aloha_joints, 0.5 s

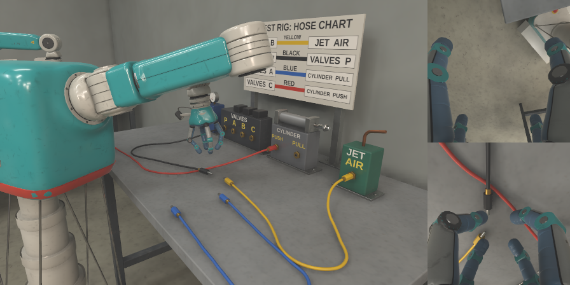R joints 91 99 -92 140 92 -82 109, 301 -387 79, 0 -17 -99, 64 -76 13, 40, tips 0 -27 123, 27 0 123, 0 27 123, -27 0 123. L joints 104 90 -87 123 -69 86 -37, 369 328 170, 0 0 -100, 0 -100 0, 126, tips 0 73 123, 73 0 123, 0 -73 123, -73 0 123. Torso joints 384. Base. Camera -478 -793 385, 85 42 -31, 44 -90 -1
[1.821, 1.563, -1.520, 2.151, -1.206, 1.504, -0.639, 1.00, 0.000, 0.073, 0.123, 0.073, 0.000, 0.123, 0.000, -0.073, 0.123, -0.073, 0.000, 0.123, 1.593, 1.733, -1.598, 2.442, 1.600, -1.434, 1.894, 0.32, 0.000, -0.027, 0.123, 0.027, 0.000, 0.123, 0.000, 0.027, 0.123, -0.027, 0.000, 0.123, 0.384, 0.000, 0.000, 0.000]

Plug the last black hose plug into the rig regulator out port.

[1.821, 1.564, -1.520, 2.151, -1.206, 1.504, -0.639, 1.00, 0.000, 0.073, 0.123, 0.073, 0.000, 0.123, 0.000, -0.073, 0.123, -0.073, 0.000, 0.123, 1.733, 1.691, -1.801, 2.501, 1.567, -1.367, 2.052, 0.32, 0.000, -0.027, 0.123, 0.028, 0.000, 0.123, 0.000, 0.027, 0.123, -0.027, 0.000, 0.123, 0.384, 0.000, 0.000, 0.000]
